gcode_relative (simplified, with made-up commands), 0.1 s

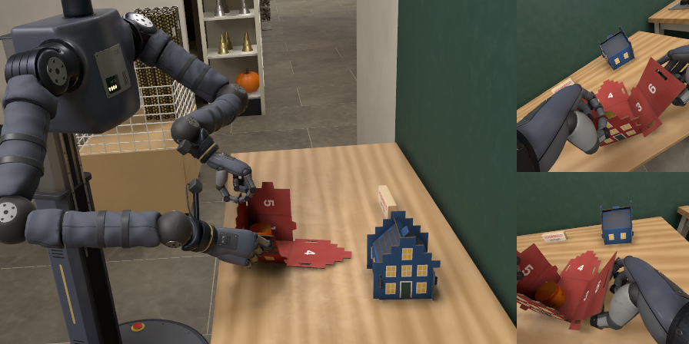R 512 -206 887, -3 71 -70, 100 4 0, 24, tips 17 20 107, 17 74 108, 6 43 74, -10 40 66, -22 39 59. L 454 -81 933, 15 -18 -97, -98 -18 -12, 0, tips 18 -40 106, 20 -53 108, 7 -45 63, -10 -43 56, -22 -41 51. Base. Camera 894 -1262 1555, -29 87 -39, 96 28 -7

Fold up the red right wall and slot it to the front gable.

T1 G91 G1 X-0.9 Y11.0 Z2.2 A-1.1 B0.0 C0.0 S23.9
T2 G91 G1 X0.3 Y-3.0 Z-1.2 A1.2 B0.0 C0.0 S0.4
